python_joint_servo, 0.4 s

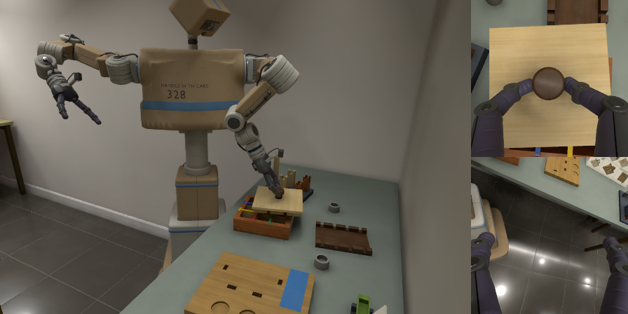R joints 67 132 -66 141 -35 37 137, 228 -369 382, 46 58 -67, 89 -33 32, 126, tips 0 -74 146, 0 74 147. L joints 95 4 -138 117 -76 -13 7, 298 300 127, 14 48 -86, 96 -27 0, 30, tips 0 23 145, 0 -24 146. Torso joints 616. Base. Camera 1258 63 596, -94 8 -33, 8 100 1
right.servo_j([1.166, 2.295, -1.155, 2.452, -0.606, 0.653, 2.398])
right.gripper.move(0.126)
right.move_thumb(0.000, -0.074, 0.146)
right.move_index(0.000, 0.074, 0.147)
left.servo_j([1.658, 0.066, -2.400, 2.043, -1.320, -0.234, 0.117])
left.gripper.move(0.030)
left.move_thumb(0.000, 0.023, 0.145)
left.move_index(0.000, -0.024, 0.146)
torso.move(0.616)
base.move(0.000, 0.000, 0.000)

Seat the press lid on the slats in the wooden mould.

right.servo_j([1.167, 2.294, -1.150, 2.456, -0.606, 0.652, 2.404])
left.servo_j([1.621, -0.083, -2.394, 1.976, -1.307, -0.220, 0.116])
left.gripper.move(0.015)
left.move_thumb(0.000, -0.006, 0.132)
left.move_index(0.000, 0.016, 0.124)
